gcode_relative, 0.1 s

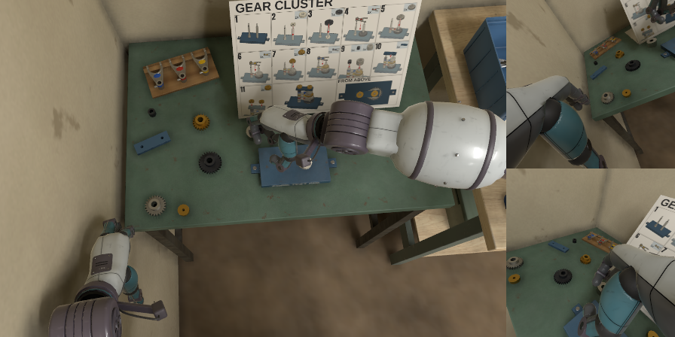R 699 42 956, -14 32 -94, 93 36 -1, 22, tips 24 29 133, 25 88 135, 8 54 93. L 527 373 981, 0 0 -100, -100 0 0, 119, tips 21 13 152, 30 -130 154, 6 -130 154. Camera 369 153 1849, 32 -8 -95, -26 -97 -1

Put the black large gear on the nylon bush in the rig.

T1 G91 G1 X4.6 Y20.9 Z-10.4 A0.1 B0.1 C4.7 S21.7
T2 G91 G1 X-0.1 Y0.0 Z0.0
